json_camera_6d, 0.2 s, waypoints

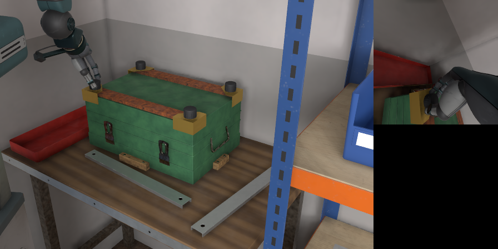R -270 -124 1196, 32 82 48, -10 -48 87, 23, tips 12 18 124, 22 55 125, 4 57 125. Base. Camera 634, -1 -89 -46
{"arm": {"position": [-0.270, -0.124, 1.196], "rotation": [-0.944, 0.323, 0.071, -0.098, -0.478, 0.873], "gripper": 0.023, "thumb": [0.012, 0.018, 0.124], "index": [0.022, 0.055, 0.125], "middle": [0.004, 0.057, 0.125]}, "base": [0.000, 0.000, 0.000]}

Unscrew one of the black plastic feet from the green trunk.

{"arm": {"position": [-0.254, -0.119, 1.192], "rotation": [-0.951, 0.297, 0.089, -0.058, -0.454, 0.889], "gripper": 0.026, "thumb": [0.011, 0.016, 0.124], "index": [0.023, 0.058, 0.125], "middle": [0.003, 0.060, 0.125]}, "base": [0.000, 0.000, 0.001]}
